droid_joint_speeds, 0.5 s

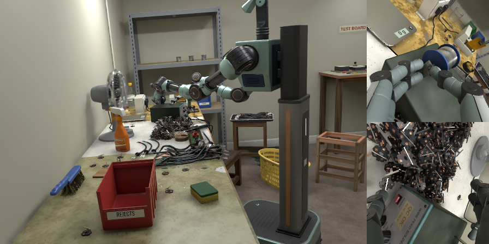R joints 35 -8 78 28 -92 -55, 641 -45 97, 27 58 -77, 32 70 64, 126, tips 0 -72 146, 12 72 146, -12 72 146. L joints 54 -13 46 28 -53 84, 795 -24 159, 62 -57 -53, -31 -80 51, 9, tips 0 12 145, 12 -15 146, -12 -15 147. Torso joints 630. Base. Camera -592 1623 502, 57 -79 -23, -82 -57 -7

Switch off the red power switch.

[-0.16, 0.03, 0.56, 0.10, -0.31, 0.16, 0.00, 0.000, -0.004, 0.000, 0.000, 0.005, 0.000, 0.000, 0.004, 0.000, -0.17, -0.02, 0.71, -0.12, -0.54, 0.27, 0.62, 0.000, 0.061, 0.006, 0.000, -0.037, 0.000, 0.000, -0.034, 0.000, 0.001, 0.000, 0.000, 0.000]
